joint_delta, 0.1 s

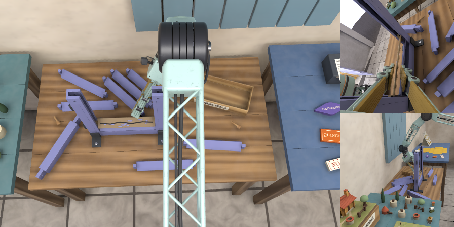R joints 13 70 79 30 78 82, 754 9 153, -49 61 -62, 71 -14 -69, 20. Torso joints 209. Camera 215 -14 1428, 36 -8 -93, -22 -98 0

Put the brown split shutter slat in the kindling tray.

R486508506500496503500
